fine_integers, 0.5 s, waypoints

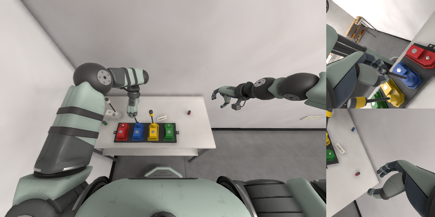R 450 -273 1130, 0 1 -100, 91 42 0, 43, tips 13 11 104, 20 67 106, 6 67 105, -8 34 55. L 455 171 1005, 0 0 -100, 99 -14 0, 13, tips 14 -26 104, 20 -53 105, 5 -49 105, -8 -34 50. Base. Head 0 56. Camera 127 -3 1556, 56 0 -83, 0 -100 0
45039,-27262,113028,-16947,-26425,-79,4342,1289,1099,10433,2003,6717,10559,556,6685,10514,-806,3350,5547,45527,17050,100472,23694,20629,19,1264,1356,-2569,10445,2037,-5295,10499,509,-4892,10517,-823,-3369,5008,0,0,0,-15,9775

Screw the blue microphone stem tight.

44979,-27211,113077,-16945,-26431,-79,4373,1305,1092,10423,2009,6735,10560,552,6691,10510,-805,3350,5557,45391,17356,100469,31120,4110,-82,0,1346,-3345,10248,1987,-4981,10413,502,-4589,10369,-826,-3559,4803,-2,-1,-1,-19,9772
